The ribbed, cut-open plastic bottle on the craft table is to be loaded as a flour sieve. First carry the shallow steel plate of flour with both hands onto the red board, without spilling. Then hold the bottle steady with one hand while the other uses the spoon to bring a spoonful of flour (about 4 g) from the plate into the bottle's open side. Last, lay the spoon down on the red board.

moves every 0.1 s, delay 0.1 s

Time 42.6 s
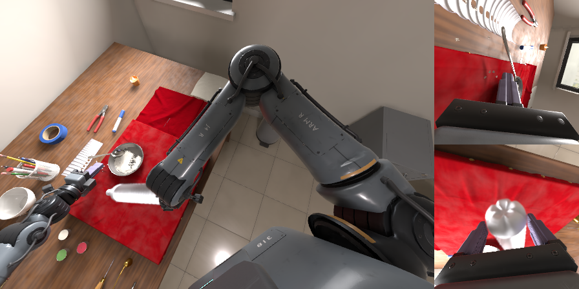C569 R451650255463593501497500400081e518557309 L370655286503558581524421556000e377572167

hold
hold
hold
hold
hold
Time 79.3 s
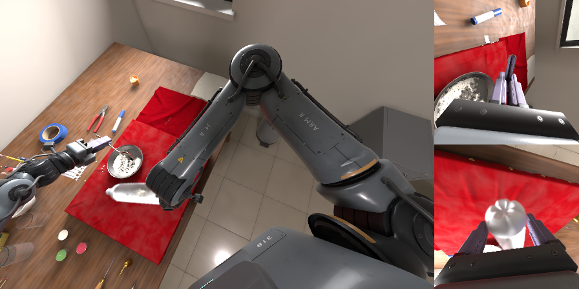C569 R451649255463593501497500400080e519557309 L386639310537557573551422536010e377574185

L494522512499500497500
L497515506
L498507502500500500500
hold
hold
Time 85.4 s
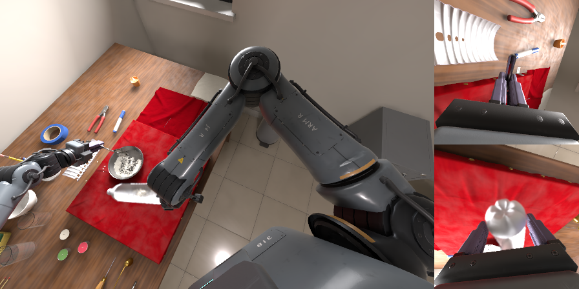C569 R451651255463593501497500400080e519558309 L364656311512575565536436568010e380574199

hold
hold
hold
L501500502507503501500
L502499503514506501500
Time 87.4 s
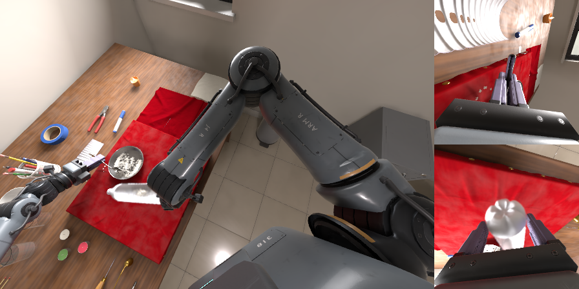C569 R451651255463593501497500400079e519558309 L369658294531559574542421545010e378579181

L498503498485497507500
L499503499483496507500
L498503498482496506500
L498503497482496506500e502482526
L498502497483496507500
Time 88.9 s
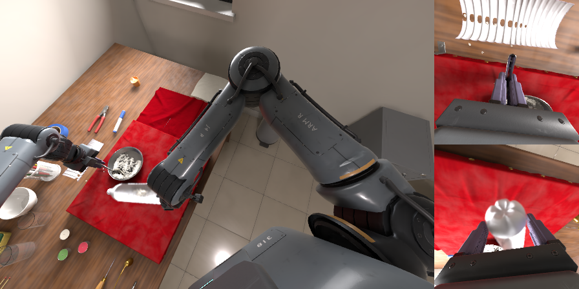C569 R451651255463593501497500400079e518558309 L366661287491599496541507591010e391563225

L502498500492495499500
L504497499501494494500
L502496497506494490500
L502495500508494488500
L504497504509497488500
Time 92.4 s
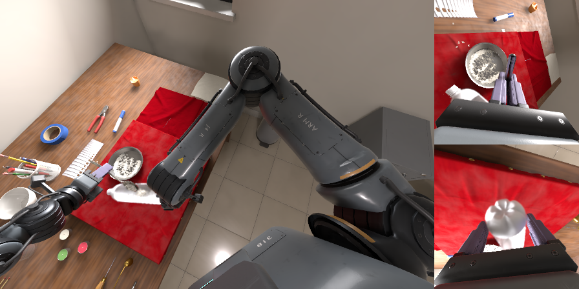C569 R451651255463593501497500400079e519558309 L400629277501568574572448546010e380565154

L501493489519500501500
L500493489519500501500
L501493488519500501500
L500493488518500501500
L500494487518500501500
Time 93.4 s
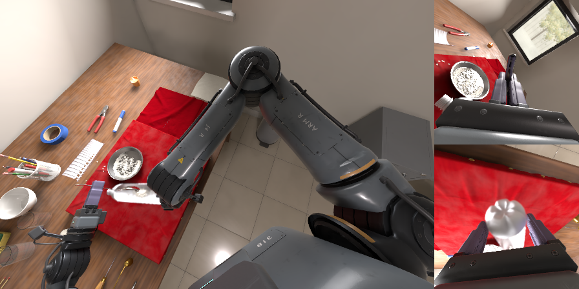C569 R451651255463593501497500400080e519558309 L400623263500506600575434504010e386570138

L501497486517500501500e494518520
L501498489514500500500e496519516
L501500493510499500500
L500499497
L499499499501500500500
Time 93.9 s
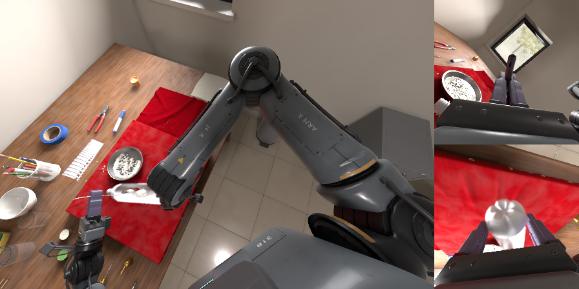C569 R451650255463593501497500400079e519558309 L401622256500478598576437486010e383579147

hold
hold
L500499503497500500500
L500497505494500500500
L499496507489501501500
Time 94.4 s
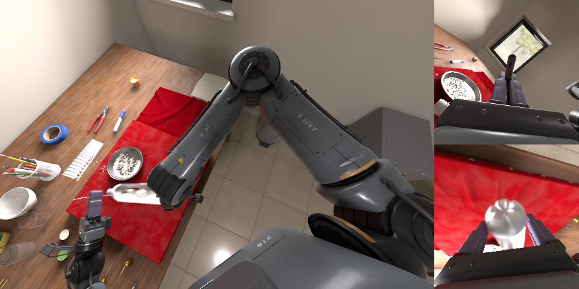C569 R451650255463593501497500400079e519558309 L401621256500479598576437487010e384578146

L498495509485501501500
L497495510483502502500
L496496509482502502500
L494498507482501501500
L493501506482501501500
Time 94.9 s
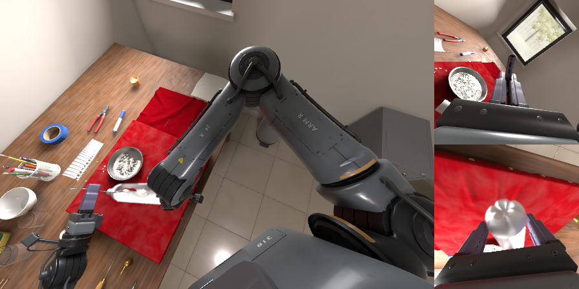C569 R451650255463593501497500400079e519558309 L400619261502506600578437502010e388568134

L491503506482502502500
L490504505482502502500
L489506503482501501500
L488507502481501501500
L488507502481501502500
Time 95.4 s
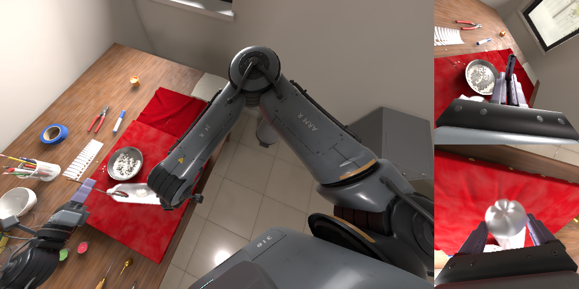C569 R451650255463593501497500400079e519558309 L394621264503538592580443521010e391564130

L487508502482501502500
L487510501482501501500
L487511500482501501500
L487513500482501502500
L487514499482501502500
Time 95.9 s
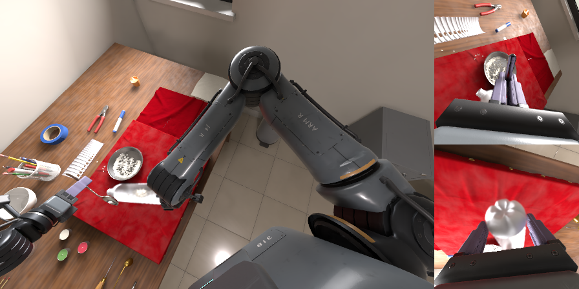C569 R451650255463593501497500400080e519558309 L387625265504567574582455536010e385565139

L487515498482501502500
L486516497481501501500
L486517497482501501500
L486518497482501502500
L487521496482501502500
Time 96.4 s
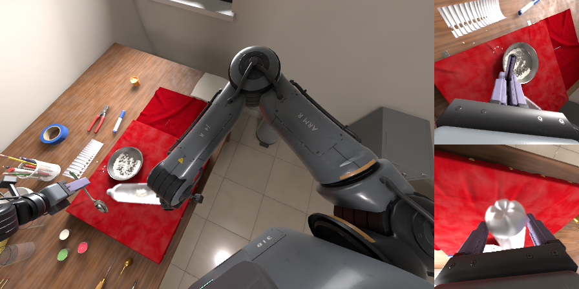C569 R451650255463593501497500400080e519558309 L380633264503588548584472547010e379567157

L486522496482501502500e495499539
L487526495482501502500
L488529495483501502500e498498541
L490533496485501501500e501498537
L491533497488501501500e502499533
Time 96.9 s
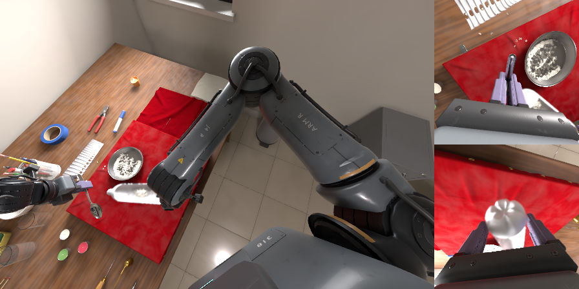C569 R451651255463593501497500400079e519558309 L373647262500599516585491551010e376567179

L494532496491501501500e502502527
L496527497493500501500
L498519498496500501500
L499512499
L499507499
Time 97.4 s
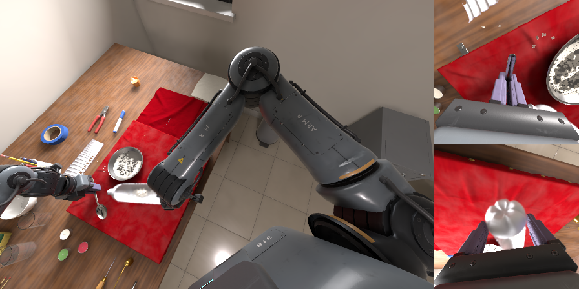C569 R451651255463593501497500400080e518558309 L369663261499600500586501551010e378570192

L500504500
L500502501
hold
hold
hold
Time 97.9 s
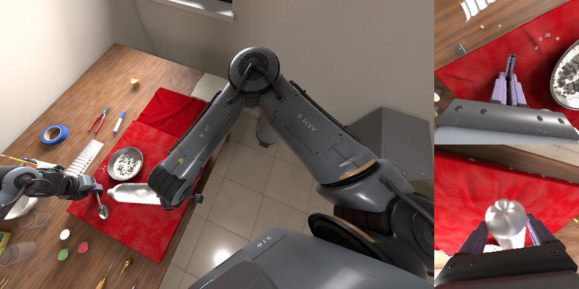C569 R451651255463593501497500400080e518558309 L369665260499600500586501551010e378571192

R500500500500500500515 L500500500500500500514
hold
hold
hold
hold
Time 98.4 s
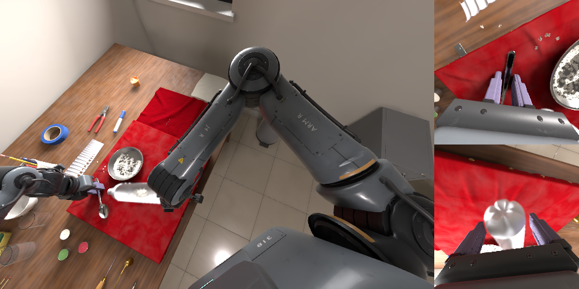C569 R451651255463593501497500400094e518558309 L369665260499600500586501551024e378571192

hold
R500497500 L500496500
R500490500 L500490500
R500480500 L500481500e499488497
R500470500 L499470500e498479497
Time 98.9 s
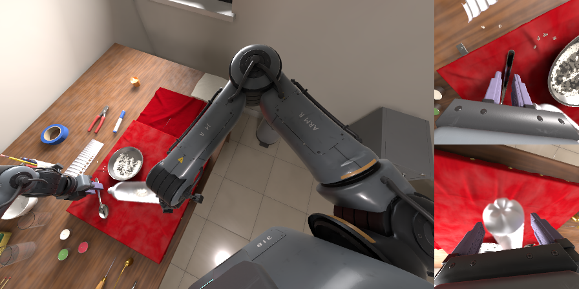C569 R451648255463593501497500400094e519557309 L369662260499600500586501551024e378570192

R502463500e503488499 L496462500e500470499
R506458500e509471500 L491458501e503465500
R512457500 L485457501e504462502
R520456499 L481456501e506464504
R520463498 L482462501e505474504
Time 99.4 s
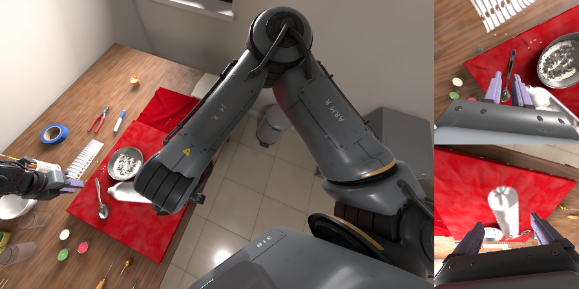C569 R456626254462593501497500400094e524543309 L364640261499600501586501551024e378553191

R515474499 L487473501e504484503
R509485500 L492485500e503489503
L497494500
R501499499
hold
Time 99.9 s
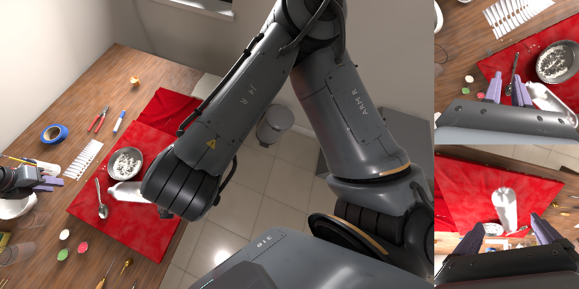C569 R461616254463593501497500400094e531535310 L359630261499600500586501551024e380544192

hold
hold
hold
hold
hold
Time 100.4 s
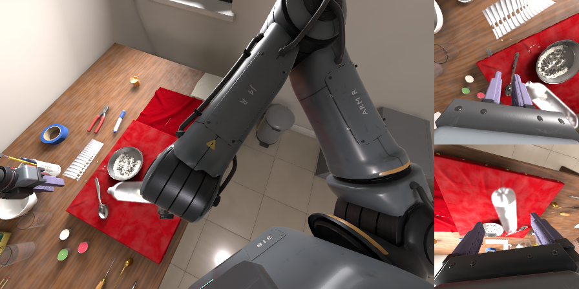C569 R461616254463593501497500400094e530535310 L359630261499600500586501551024e380544192

hold
hold
hold
hold
hold
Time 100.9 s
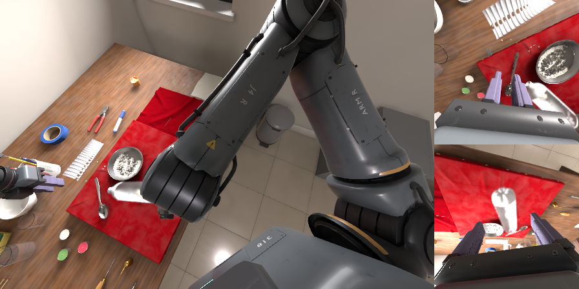C569 R461616254463593501497500400094e530535310 L359630261499600500586501551024e380544192

done
